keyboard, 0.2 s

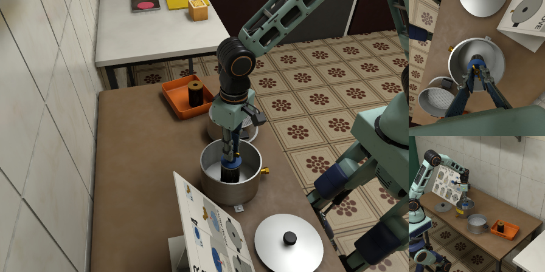R 53 620 578, 0 100 0, -59 0 -81, 17. Camera 761, -2 70 72, 100 3 0

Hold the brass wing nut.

> e26 x8
